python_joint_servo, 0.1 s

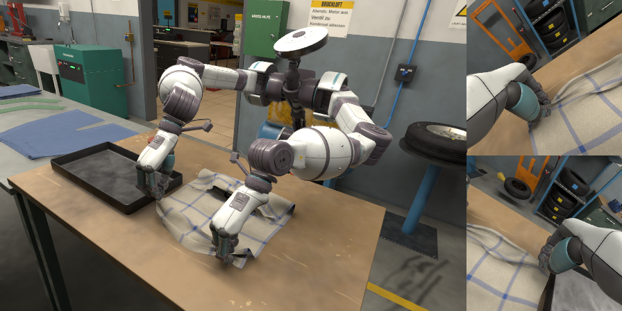R joints 138 16 -103 60 76 -63 53, 1027 -28 76, -1 0 -100, 100 -7 -1, 0, tips 21 53 153, 30 67 154, 6 64 154. L joints 121 30 -75 59 64 -63 27, 1053 220 21, 0 -1 -100, -100 6 -1, 0, tips 21 -45 154, 30 -65 155, 6 -65 155. Torso joints 267. Base. Camera 1481 464 515, -78 -45 -43, -53 85 7
right.servo_j([2.414, 0.283, -1.796, 1.045, 1.330, -1.106, 0.930])
right.gripper.move(0.000)
right.move_thumb(0.021, 0.053, 0.153)
right.move_index(0.030, 0.067, 0.154)
right.move_middle(0.006, 0.064, 0.154)
left.servo_j([2.112, 0.524, -1.313, 1.023, 1.120, -1.104, 0.470])
left.gripper.move(0.000)
left.move_thumb(0.021, -0.045, 0.154)
left.move_index(0.030, -0.065, 0.155)
left.move_middle(0.006, -0.065, 0.155)
torso.move(0.267)
base.move(0.000, 0.000, 0.000)

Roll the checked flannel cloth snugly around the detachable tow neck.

right.servo_j([2.413, 0.281, -1.796, 1.040, 1.330, -1.106, 0.928])
right.move_thumb(0.022, 0.062, 0.150)
right.move_index(0.030, 0.061, 0.152)
right.move_middle(0.006, 0.061, 0.153)
left.servo_j([2.108, 0.523, -1.315, 1.022, 1.121, -1.106, 0.470])
left.move_thumb(0.021, -0.050, 0.153)
left.move_index(0.030, -0.061, 0.154)
left.move_middle(0.006, -0.061, 0.155)
